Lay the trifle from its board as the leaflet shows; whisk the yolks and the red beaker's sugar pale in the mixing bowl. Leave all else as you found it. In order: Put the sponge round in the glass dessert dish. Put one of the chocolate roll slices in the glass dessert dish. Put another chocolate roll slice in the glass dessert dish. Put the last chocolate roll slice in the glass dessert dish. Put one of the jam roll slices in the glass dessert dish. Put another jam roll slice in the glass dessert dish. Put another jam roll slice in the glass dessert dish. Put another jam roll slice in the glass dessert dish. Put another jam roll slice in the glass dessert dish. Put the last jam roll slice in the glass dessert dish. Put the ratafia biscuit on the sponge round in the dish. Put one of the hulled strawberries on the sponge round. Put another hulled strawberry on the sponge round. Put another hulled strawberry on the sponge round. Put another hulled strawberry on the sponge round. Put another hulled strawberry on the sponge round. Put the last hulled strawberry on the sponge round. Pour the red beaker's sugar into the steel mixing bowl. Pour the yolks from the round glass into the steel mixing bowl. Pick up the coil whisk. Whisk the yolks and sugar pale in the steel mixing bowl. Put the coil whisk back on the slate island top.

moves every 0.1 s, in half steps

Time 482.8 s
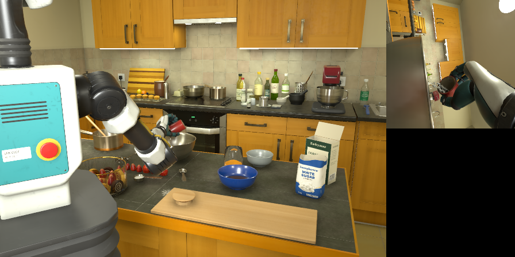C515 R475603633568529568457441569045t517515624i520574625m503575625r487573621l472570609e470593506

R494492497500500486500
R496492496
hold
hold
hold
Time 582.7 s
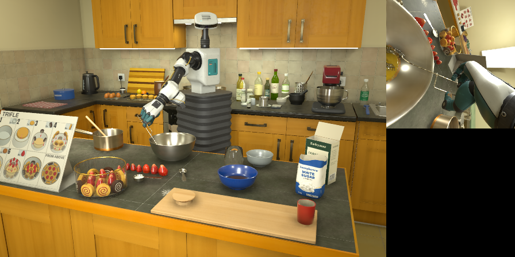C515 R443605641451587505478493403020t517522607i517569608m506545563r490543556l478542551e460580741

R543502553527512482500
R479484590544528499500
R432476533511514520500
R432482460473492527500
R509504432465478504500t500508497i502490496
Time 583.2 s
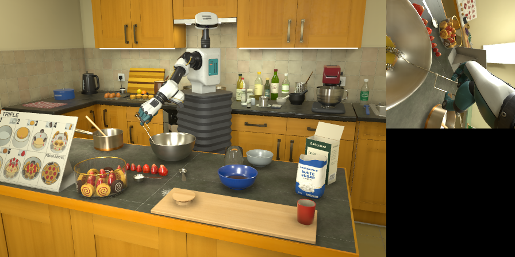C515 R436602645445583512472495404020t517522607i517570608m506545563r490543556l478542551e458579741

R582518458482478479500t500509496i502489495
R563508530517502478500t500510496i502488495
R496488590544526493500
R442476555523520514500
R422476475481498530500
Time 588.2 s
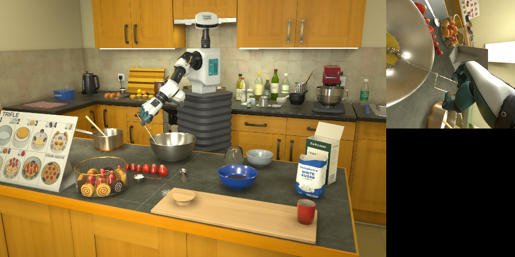C515 R436602647445583515470497405020t517522607i517570608m506545563r490543556l478542551e459579740

R564516440470474484500i502489495
R579516501503492475500t500510496i502488495
R525496574538518488500
R461480580537526506500
R424474508496508524500
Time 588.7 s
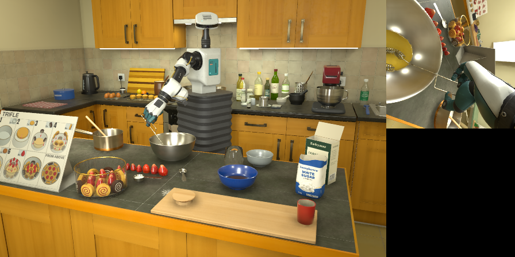C515 R441603652452585524467508406020t517522607i517570608m506545563r490543556l478542551e460579740

R451486447467488521500
R539510434469476494500t500509497i502489496
R581518465487480479500t500510496i502488495
R537500514509500489500
R480484542517514503500
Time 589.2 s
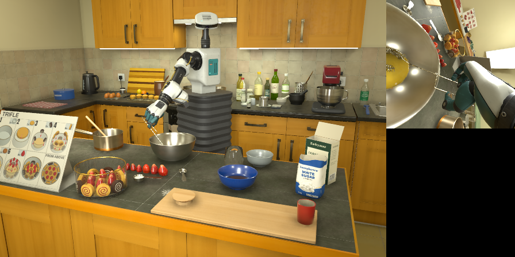C515 R445605642452588507477496403020t517522607i517570608m506545563r490543556l478542551e462580740

R470484535511512506500
R486494517506506503500t500508497i502490496
R497496506t500505497i501493497m500500499
R503496503500500500500t500503498i501494498
hold
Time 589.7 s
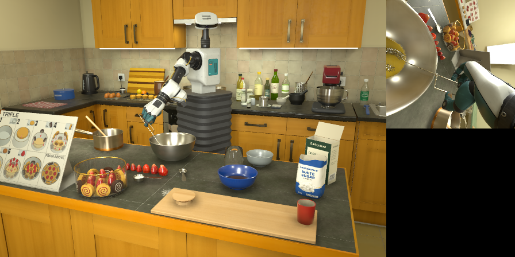C515 R441603647451586515471500404020t517522607i517570608m506545562r490543556l478542551e460580740

hold
hold
hold
R505496537518508496500
R504496558530514493500
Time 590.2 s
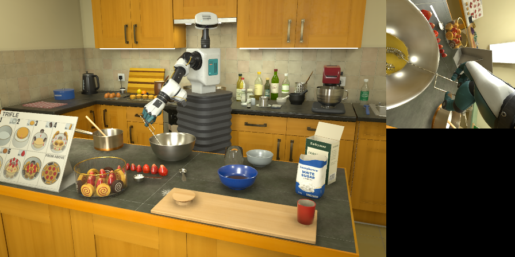C515 R442604651453585523468508405020t517522607i517570608m506545562r490543556l478542551e460579740

R473488513503504509500t499504498i501493498
R450486449469488525500t499505498i501492497
R506502429462478507500t500504498i501493497
R580520453479478479500t500505498i501492497
R569512522513500476500t500506497i501491496
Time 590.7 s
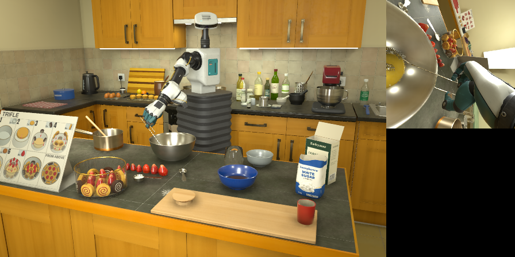C515 R446605642453588506477494403020t517522607i517570609m506545562r490543556l478542551e461580741

R503492589544524490500t500508497i502489496
R446476562527520513500t500509496i502488495
R421476482484500530500t500510496
R475494435465482515500t500509496
R566518438470474484500i502489495
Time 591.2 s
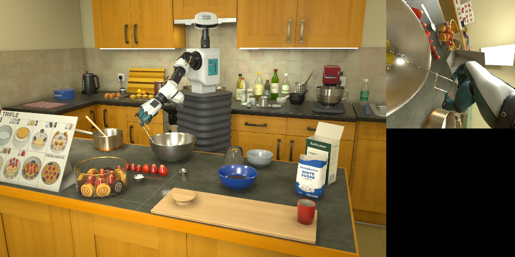C515 R436603645446583511472495404020t517522607i517570609m506545562r490543556l478542551e459579741

R581516499503492475500t500510496i502488495
R523496575537520486500
R460478582537526506500
R424476508497506525500
R452488446467486521500
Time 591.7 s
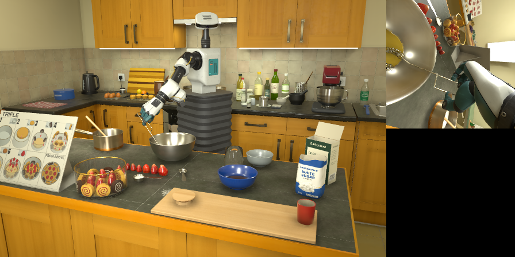C515 R439603650449584521468504405020t517523607i517570609m506545562r490543556l478542551e459579740

R540510435468476493500t500508496i502489495
R585518478493484476500t500510496i502488495
R545502551528510483500t500508497i502489496
R479484590544528499500t500509496i502488495
R432476533510516518500
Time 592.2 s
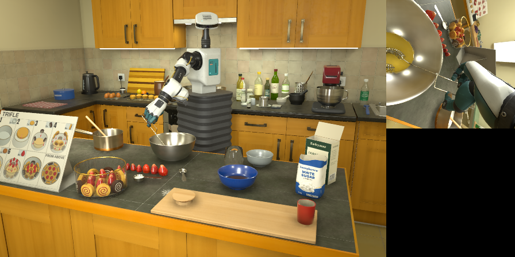C515 R443604652454585525467510406020t517523607i517570609m506545562r490543556l478542551e461579740

R432482460471492528500
R509504432465478504500t500508497i502490496
R582520458483478477500t500509497i502488495
R565508529517502478500t500510496
R498488592545526495500
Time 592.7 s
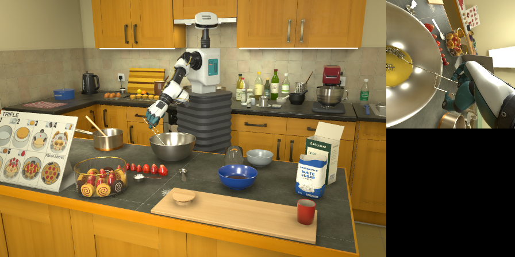C515 R446605646455588515473503404020t517523607i517570609m506545562r490543556l478542551e462581740

R442476557523520514500
R421476477480498528500
R479494433463480514500t500509496i502489495
R571518444475476483500
R578516508507494476500i502488494
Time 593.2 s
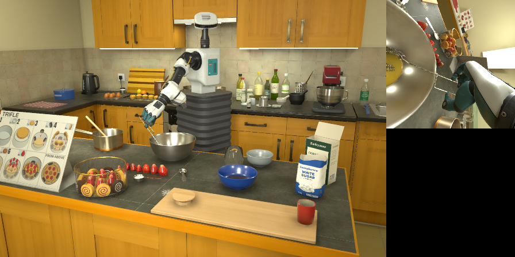C515 R445605641452588505478493403020t517523607i517570609m506545562r490543556l478542551e461580741

R518494581541520488500
R454478576534524509500i502488495
R421474499493506527500
R458490440466486520500
R549512433468474490500i502489495
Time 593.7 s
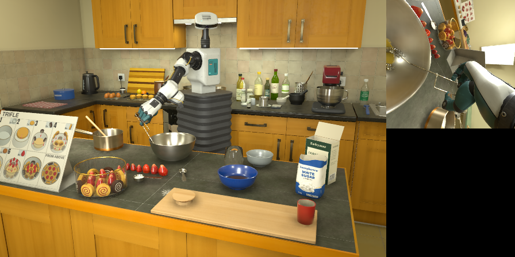C515 R436602646446583513471496404020t517522607i517570608m506545562r490543556l478542551e459579741

R585518484495486474500i502488495
R538500561531514483500
R472482589544528502500
R429474525507512521500
R438482454470490527500
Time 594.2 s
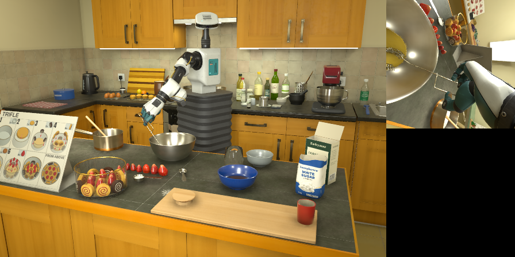C515 R438602649448583519468502405020t517522607i517570608m506545562r490543556l478542551e460579740

R519506434465476501500t500508497i502489496
R584520465485480476500t500509496i502488495
R558508536521504479500
R492488592545526495500
R439476549518518516500
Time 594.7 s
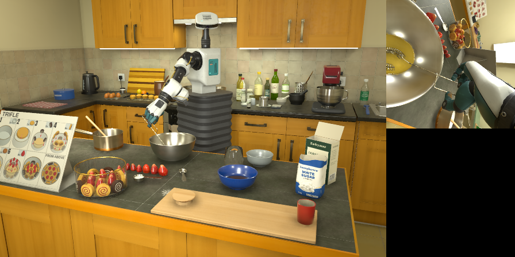C515 R444604652454586525468510406020t517523607i517570609m506545562r490543556l478542551e461580740

R424478471477498528500
R489498432463480511500t500508497i502489496
R574518447476476481500t500509497i502488495
R573512515510496476500t500510496
R511492585543522489500
